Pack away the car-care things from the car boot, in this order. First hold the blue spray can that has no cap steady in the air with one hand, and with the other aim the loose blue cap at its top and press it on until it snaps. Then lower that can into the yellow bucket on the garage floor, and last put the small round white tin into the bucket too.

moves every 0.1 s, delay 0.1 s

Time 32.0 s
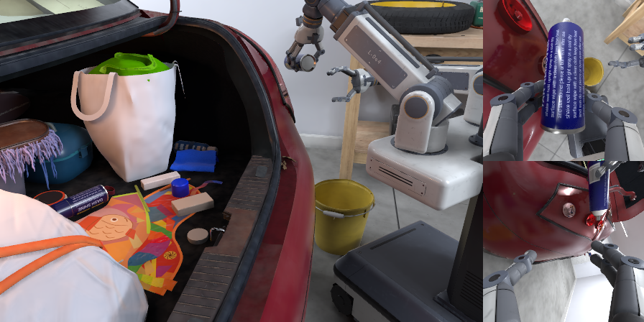C526 R587607635405509469484404522083t500449646i512550647m488550647e657597632 L551578594493592538595494531045t500532645i512468646m488472646e571535555

L530532533494502497500
L530533532494502497500
L529534530495501496500
L527531527496501497500
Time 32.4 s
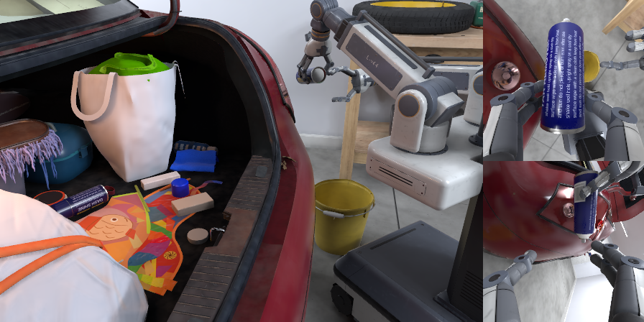C526 R587607635405509469484404522083t500449646i512550647m488550647e657597632 L564592608498596529595493530045t500532645i512468646m488472646e578544570

L524527522496500497500
L518519516497500498500
L511512509
L505504504
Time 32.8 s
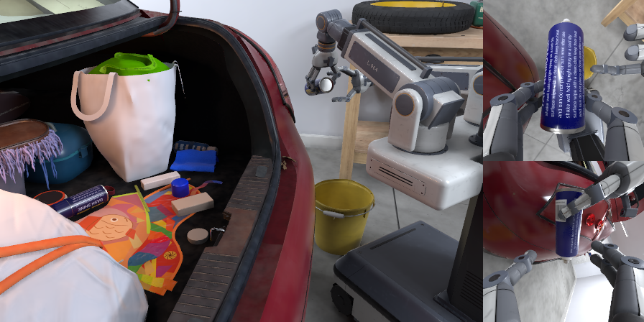C526 R587607635405509469484404522083t500449646i512550647m488550647e657597632 L572603617502597524595491530045t500532645i512468646m488472646e583553581

L502500500500500500500
hold
hold
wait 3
L500498499
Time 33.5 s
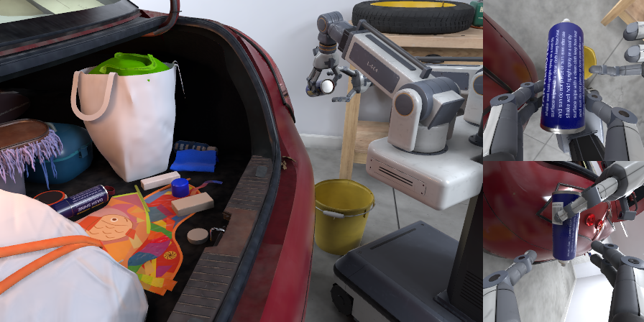C526 R587607635405509469484404522083t500449646i512550647m488550647e657598632 L573604617502597523595491530045t500532645i512468646m488472646e584554582

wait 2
R495499498498500499500t500506500i500496500m500496500
R489499496496500499500
R480499493494500499500i500496500m500496500
R475500490494501499500i500496500m500496500
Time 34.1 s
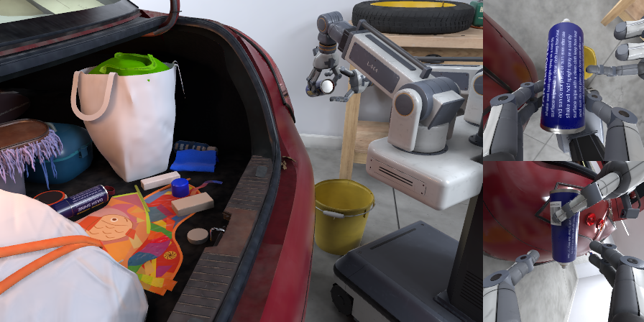C526 R585607635405509469483405525077t500453646i512547647m488547647e655598632 L573604617502597523595491530045t500532645i512468646m488472646e584554582

R473501490i500496500m500496500
R476501491499500499500t500496500i500496500m500496500
R482500494i500495500m500495500
R489499496i500495500m500495500
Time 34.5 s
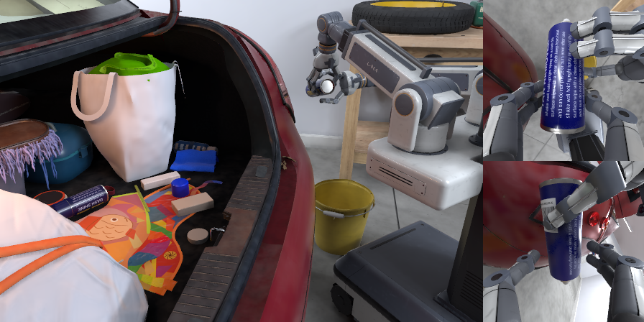C526 R573608630405509469482406530072t500453646i512543647m488543647e647598629 L573604617502597523595491530045t500532645i512468646m488472646e584554582

R495499498i500495500m500495500
Ri500495500m500495500
Ri500495500m500495500
Ri500495500m500495500
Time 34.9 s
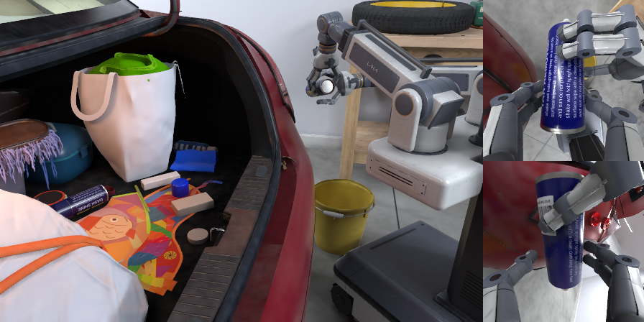C526 R571608630405509469482406530069t500451646i512537647m488537647e644598629 L573604617502597523595491530045t500532645i512468646m488472646e584554582

Ri500495500m500495500
Ri500495500m500495500
Ri500494500m500494500 Li500525493m500519495
Ri500499500m500494500 Lt500476491i500531491m500512498
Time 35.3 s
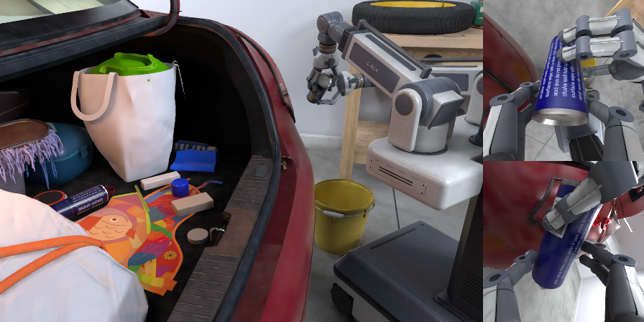C526 R571608630405509469482406530066t500450646i512535647m488532647e644598629 L573604617502597523595491530026t500520642i512468646m488486642e584554582

R500499498i500498499m500494500 L500498500t500484494i500534489m500509498
Rm500494500 Lt500484494i500535488
Ri500499499m500494500 Lt500482493i500524493m500508498
Ri500500499m500494500 Lt500485494i500516495m500507498
